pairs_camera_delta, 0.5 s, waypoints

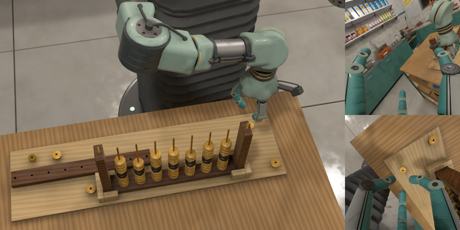R 206 -20 1294, -1 53 85, -76 55 -35, 35, tips 0 -25 146, 22 12 146, -22 13 146. L 508 -197 1155, -49 77 -40, -87 -40 29, 142, tips 0 82 147, 71 -41 147, -71 -41 147. Camera 2013, 0 -53 -85

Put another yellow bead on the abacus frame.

R: position x=+3 y=+47 z=+70 rotation rx=-0.1 ry=-0.1 rz=-0.5 grip=-1 thumb thumb_x=+0 thumb_y=+0 thumb_z=+0 index index_x=+0 index_y=+0 index_z=+0 middle middle_x=+0 middle_y=+0 middle_z=+0 | L: position x=+0 y=+0 z=+0 rotation rx=+0.0 ry=+0.1 rz=+0.0
